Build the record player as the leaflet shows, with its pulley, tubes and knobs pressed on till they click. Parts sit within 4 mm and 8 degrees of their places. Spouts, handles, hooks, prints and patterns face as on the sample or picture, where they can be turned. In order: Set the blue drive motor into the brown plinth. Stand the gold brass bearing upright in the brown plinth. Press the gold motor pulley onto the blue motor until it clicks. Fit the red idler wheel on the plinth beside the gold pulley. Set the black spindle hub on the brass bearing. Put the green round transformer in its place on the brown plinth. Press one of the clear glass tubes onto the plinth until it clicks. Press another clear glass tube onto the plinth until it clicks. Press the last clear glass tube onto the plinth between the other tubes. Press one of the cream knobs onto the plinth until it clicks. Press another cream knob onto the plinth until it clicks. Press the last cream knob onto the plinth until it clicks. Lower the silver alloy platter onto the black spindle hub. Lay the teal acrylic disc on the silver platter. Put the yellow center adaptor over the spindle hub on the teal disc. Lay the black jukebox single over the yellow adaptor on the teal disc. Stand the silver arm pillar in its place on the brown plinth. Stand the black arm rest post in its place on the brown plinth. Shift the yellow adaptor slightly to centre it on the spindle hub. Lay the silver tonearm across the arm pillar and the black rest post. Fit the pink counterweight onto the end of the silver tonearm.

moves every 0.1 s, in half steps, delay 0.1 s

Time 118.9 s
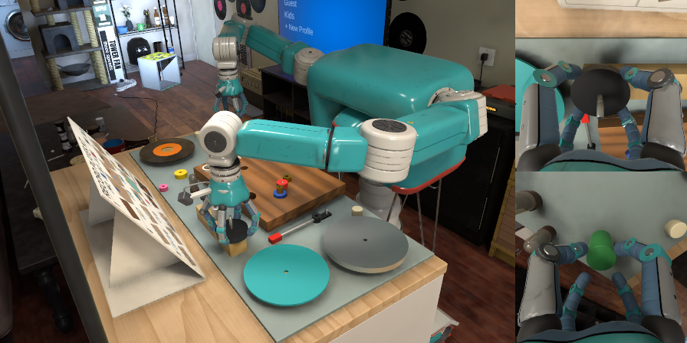C529 R471624569500600500458500591045t500471623i529500623m500529623r471500623e482569641 L476628428500600500404500527062t500537623i538500623m500462623r463500623e547582417

L502418503
L507406512500496500500
L517408527502492499500
L533430546500484500500
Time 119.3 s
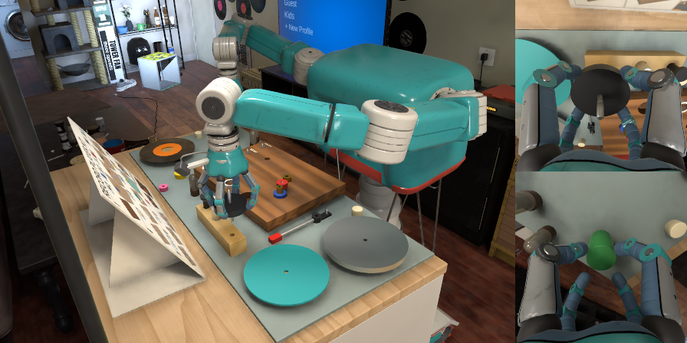C529 R471624569500600500458500591045t500471623i529500623m500529623r471500623e482569641 L477609431500600500403500524062t500537623i538500623m500462623r463500623e547572420

L545458567500478500500
L551486577500474500500
L553504582500474500500
L554512584502472499500
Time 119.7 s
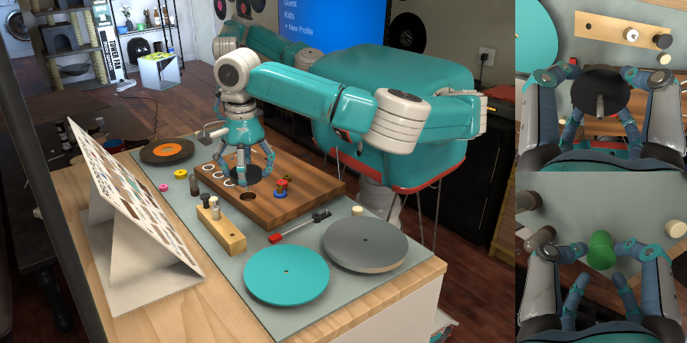C529 R471624569500600500458501591045t500471623i529500623m500529623r471500623e482569641 L486604445500600499400500508062t500537623i538500623m500462623r463500623e550569417

L554512584502472499500
L554512584502472499500
L554512584502472499500
L553514582500472500500
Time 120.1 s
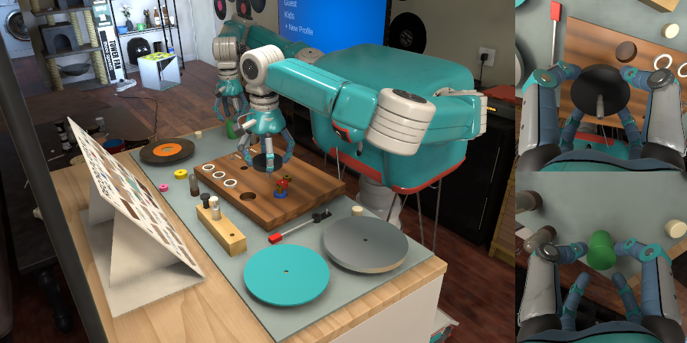C529 R471624569500600500458500591045t500471623i529500623m500529623r471500623e482569641 L499608465500600500401500485062t500537623i538500623m500462623r463500623e551568416

L550516580500472500500
L542522566502478499500
L531528547502484499500
L517526525
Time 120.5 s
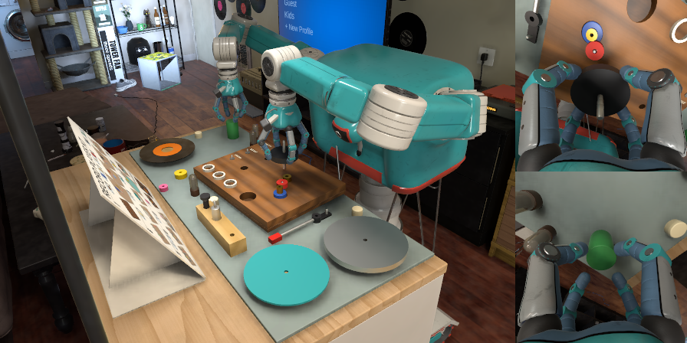C529 R471624569500600500458501591045t500471623i529500623m500529623r471500623e482569641 L508613478500600500405500470062t500537623i538500623m500462623r463500623e549568419

L506518510
L501508502
L502502499500498500500
hold
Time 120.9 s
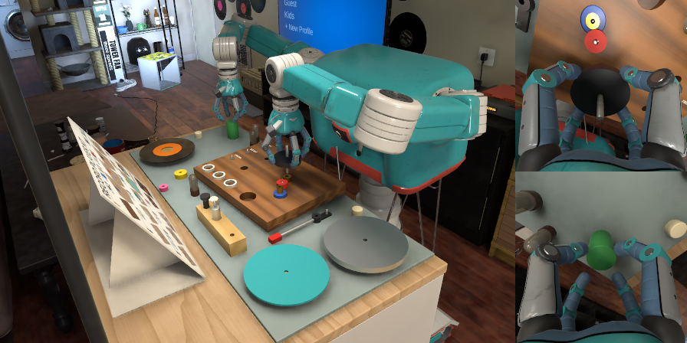C529 R471624569500600500458500591045t500471623i529500623m500529623r471500623e482569641 L509617480500600500405500467062t500537623i538500623m500462623r463500623e548570420

L503496501500500500500
L500496500
L499500498
L498504497
L499506498
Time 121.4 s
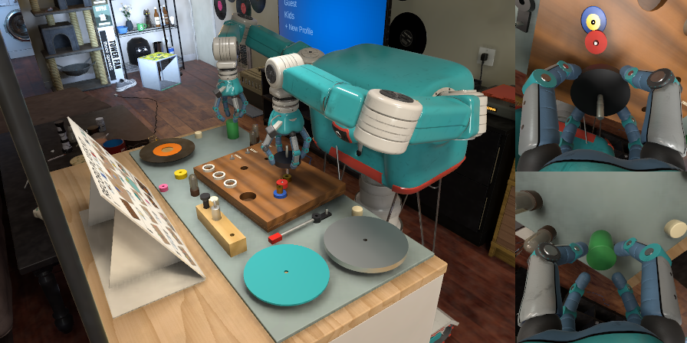C529 R471624569500600500458501591045t500471623i529500623m500529623r471500623e482569641 L509617480500600500405500467062t500537623i538500623m500462623r463500623e548570419

L500506500
L501506502
L500506500
L500508500
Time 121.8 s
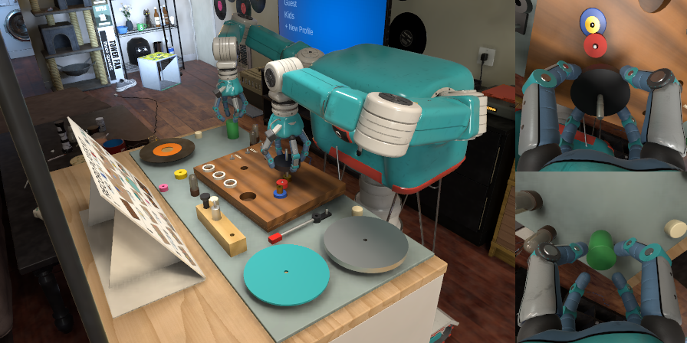C529 R471624569500600500458500591045t500471623i529500623m500529623r471500623e482569641 L508619480500600500405500467062t500537623i538500623m500462623r463500623e548571419

L501508502
L503506501
L503506501i474499492m501526492r525499492
L503508501
